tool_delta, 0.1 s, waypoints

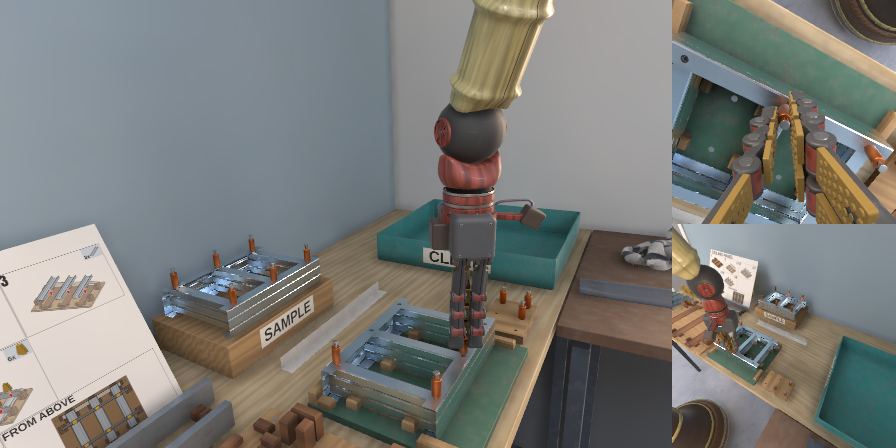R 157 342 562, -1 100 0, -7 0 -100, 9. Base. Camera 431, -2 30 96, 100 7 0

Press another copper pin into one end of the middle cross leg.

R501503509499501500491 B500501500
